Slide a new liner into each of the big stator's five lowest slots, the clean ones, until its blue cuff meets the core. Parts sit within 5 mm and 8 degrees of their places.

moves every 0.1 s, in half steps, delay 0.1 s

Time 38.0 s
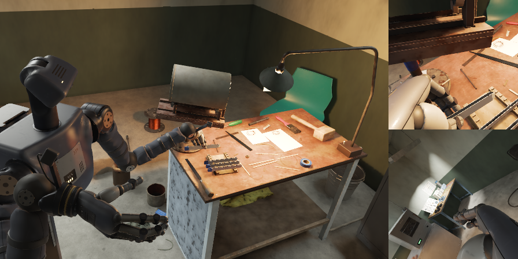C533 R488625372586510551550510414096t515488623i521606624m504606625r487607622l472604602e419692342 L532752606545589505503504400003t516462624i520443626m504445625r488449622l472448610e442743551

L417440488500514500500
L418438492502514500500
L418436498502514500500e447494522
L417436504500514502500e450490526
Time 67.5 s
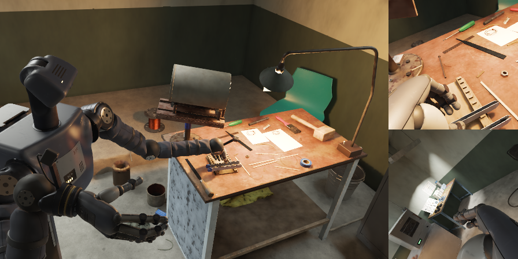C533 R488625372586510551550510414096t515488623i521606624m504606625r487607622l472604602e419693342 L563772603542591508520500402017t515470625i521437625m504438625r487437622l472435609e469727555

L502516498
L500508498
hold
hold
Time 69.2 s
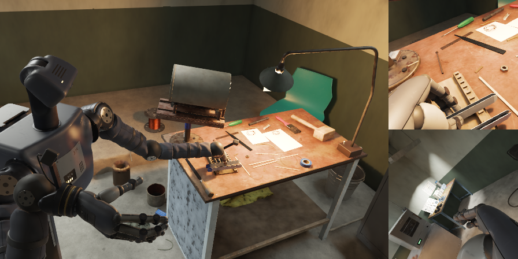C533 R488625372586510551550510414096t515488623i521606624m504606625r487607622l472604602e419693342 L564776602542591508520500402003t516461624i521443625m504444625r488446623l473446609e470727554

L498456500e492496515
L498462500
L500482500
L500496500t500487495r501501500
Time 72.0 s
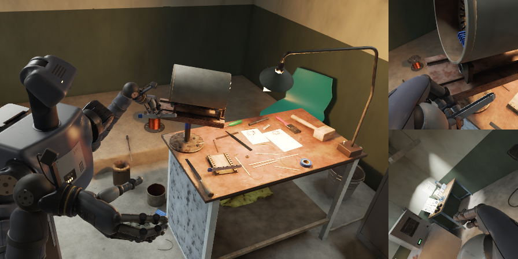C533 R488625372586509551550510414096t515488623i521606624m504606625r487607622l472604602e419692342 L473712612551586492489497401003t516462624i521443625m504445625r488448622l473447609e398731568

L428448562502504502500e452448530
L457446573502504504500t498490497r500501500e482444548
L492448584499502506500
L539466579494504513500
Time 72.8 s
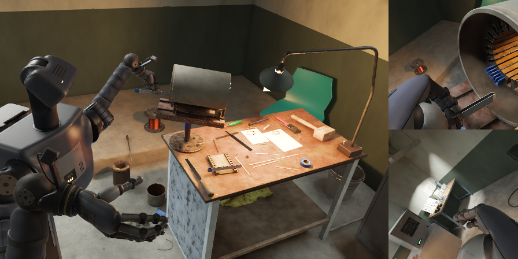C533 R488625372586510551550510414096t515488623i521606624m504606625r487607622l472604602e419692342 L470696640538591483482490402003t515462624i521443625m504445625r487447622l473447609e400707590

L528504501
L512500499
L504500500
L500500500500500500500
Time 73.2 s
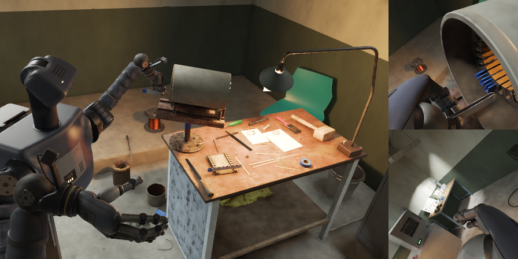C533 R488625372586510551550510414096t515488623i521606624m504606625r487607622l472604602e419692342 L477697641535592483482489402003t515462624i521443625m504445625r487447622l473447609e405705593

hold
L500500500
L504500502498500500500
L507502505494498501500
L509502505494498501500
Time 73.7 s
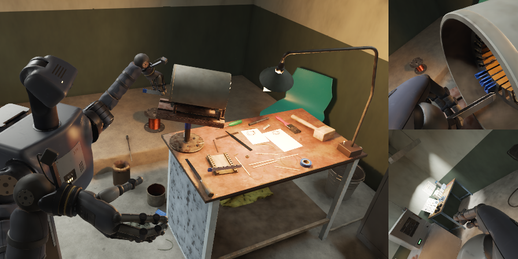C533 R488625372586510551550510414096t515488623i521606624m504606625r487607622l472604602e419692342 L477698641535592482482488402003t515462624i521443625m504445625r487447622l473447609e406705593

L510502501
L510502499
L510500499
L510500499
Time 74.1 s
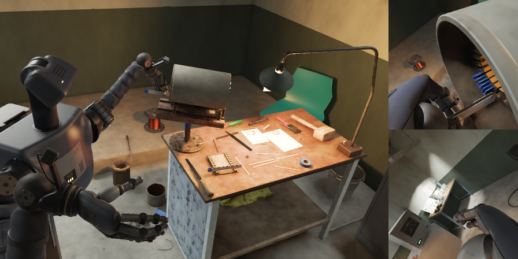C533 R488625372586510551550510414096t515488623i521606624m504606625r487607622l472604602e419692342 L479698642534592480483485403003t515462624i521443625m504445625r487447622l473447609e408704594

L510500499
L510500501
L510500501
L510500499
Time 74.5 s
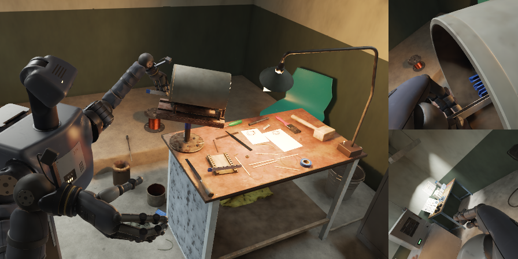C533 R488625372586510551550510414096t515488623i521606624m504606625r487607622l472604602e419692342 L482698642534592480483485403003t515462624i521443625m504445625r487447622l473447609e409703594

L510500499
L506500499
hold
hold
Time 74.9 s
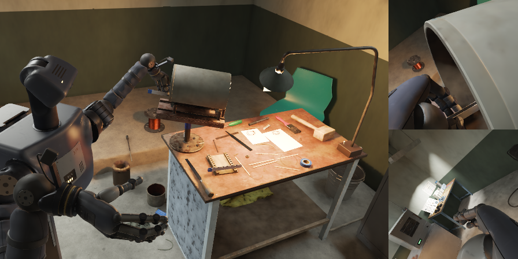C533 R488625372586510551550510414096t515488623i521606624m504606625r487607622l472604602e419692342 L484698642535592480483485403003t515462624i521443625m504445625r487447622l473447609e410703595

L514502500
L528502499
L532502498
L531504498
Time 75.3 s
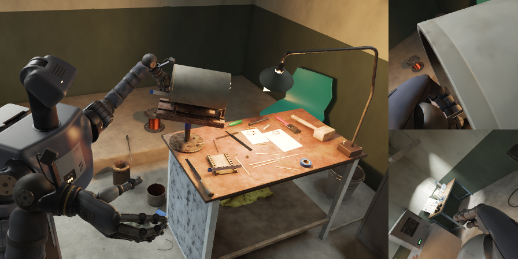C533 R488625372586509551550510414096t515488623i521606624m504606625r487607622l472604602e419692342 L487699641535592480483485403003t515462624i521443625m504445625r487447622l473447609e412702595

L522502499
L510500499t499493497i500504498m500501499
L504500500t500498499i500501499m500501500r500501500
Lt500501500i500499500m500499500r500499500l500499500
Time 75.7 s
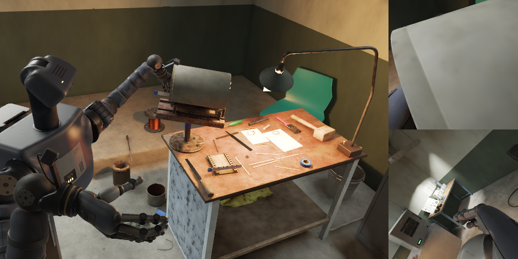C533 R488625372586510551550510414096t515488623i521606624m504606625r487607622l472604602e419692342 L491699641534592480483485403003t515462624i521443625m504445625r487447623l473447609e414701596

Lt500502500i500498500m500498500r500497500l500497500
Lt500503500i500497500m500496500r500496500l500496500
Lt500504500i500496500m500495500r500495500l500495500
Lt500505500i500496500m500495500r500491499l500493500
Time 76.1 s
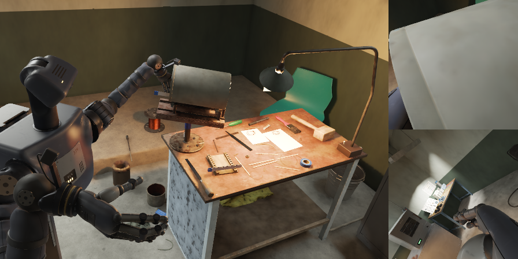C533 R488625372586510551550510414096t515488623i521606624m504606625r487607622l472604602e419692342 L492699641534592480483485403008t515465624i521441625m504442625r487445623l473445609e415701596

Lr500493499l500492500
Li500499500
Lr500499500
L496498500
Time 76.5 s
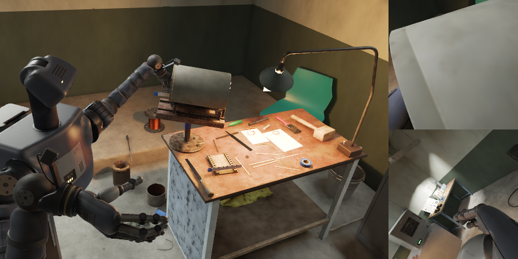C533 R488625372586510551550510414096t515488623i521606624m504606625r487607622l472604602e419692342 L492699641535592480483485403017t515469624i521437625m504438625r487437622l473436609e415701596

L478494501
L455490503e474504495
L429488504496502498500e463510489
L407488503494504497500e458516485
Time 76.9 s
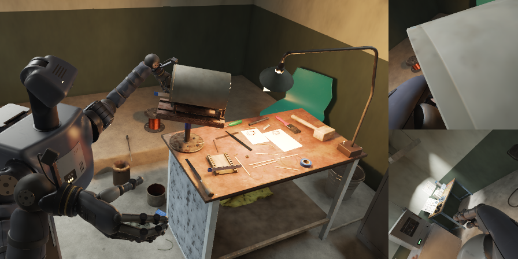C533 R488625372586510551550510414096t515488623i521606624m504606625r487607622l472604602e419692342 L487698642535592480483485403017t515469624i521437625m504438625r487437622l473435609e412702595

L395492501494504497500e454520480
L395496499494504497500e454518478
L420500492494504497500e464514482
L449502486494504499500
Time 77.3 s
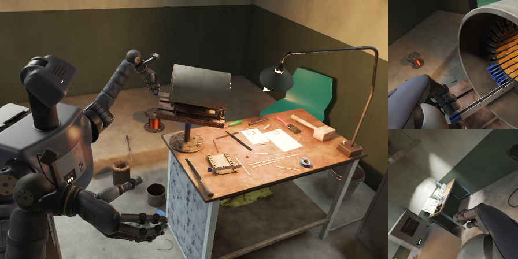C533 R488625372586510551550510414096t515488623i521606624m504606625r487607622l472604602e419692342 L465696642536590475480482404017t515469624i521437625m504438625r487437622l473435609e402706591

L476510485494504499500
L494516485
L501514490
hold
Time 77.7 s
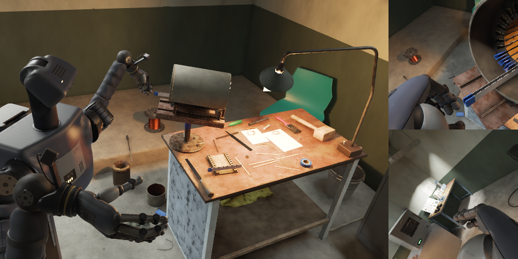C533 R488625372586510551550510414096t515488623i521606624m504606625r487607622l472604602e419692342 L458698639537588471477479405017t515469624i521437625m504438625r487437622l473435609e398709588

hold
hold
L510500503
L524498505
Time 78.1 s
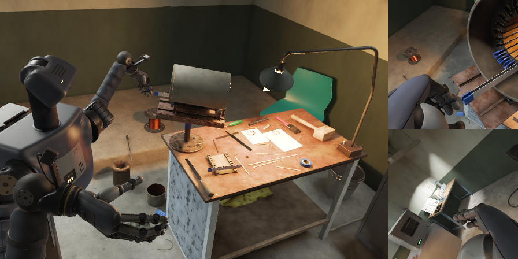C533 R488625372586510551550510414096t515488623i521606624m504606625r487607622l472604602e419692342 L459699638537589471477478405017t515469624i521437625m504438625r487437622l473435609e398709588

L534498504
L542496501
L553496498
L563496497
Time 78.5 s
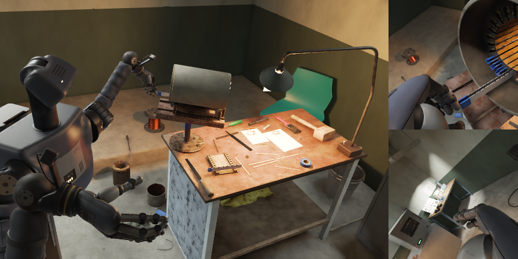C533 R488625372586510551550510414096t515488623i521606624m504606625r487607622l472604602e419692342 L467698639536589471477478405017t515469624i521438625m504438625r487437622l473435609e402708590

L571502498
L573504499
L571504498
L563504497
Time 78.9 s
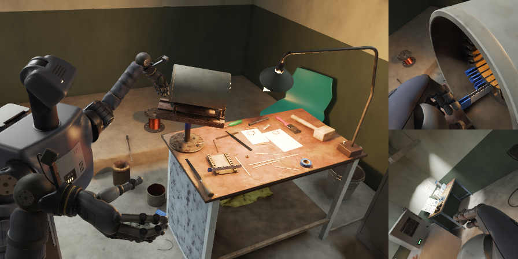C533 R488625372586510551550510414096t515488623i521606624m504606625r487607622l472604602e419692342 L482698638536589471477478405017t515469624i521437625m504438625r487437622l473435609e410705593

L547504498
L530502500e509492505
L522500501e505492505
L516502500e506494503
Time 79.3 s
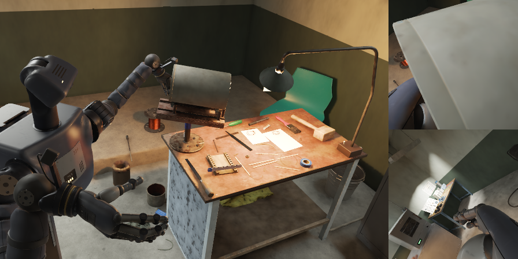C533 R488625372586510551550510414096t515488623i521606624m504606625r487607622l472604602e419692342 L492699638536589471477478405017t515469624i521437625m504438625r487437622l473435609e415703595

L510500499
hold
hold
Li501498501
Li501497501
